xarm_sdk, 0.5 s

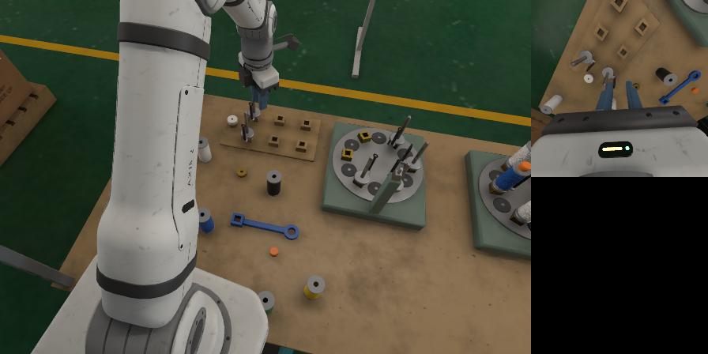R 615 79 996, 0 -1 -100, -62 -78 1, 23. Base. Camera 71 -148 1605, 47 19 -86, 36 -93 -1
arm.set_servo_cartesian([614.5, 79.0, 996.4, 179.5, -0.2, -38.6])
arm.set_gripper_position(180)
base.move(0.0, 0.0, 0.0)

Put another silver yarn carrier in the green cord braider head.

arm.set_servo_cartesian([622.2, 126.0, 955.1, 180.0, 0.1, -43.2])
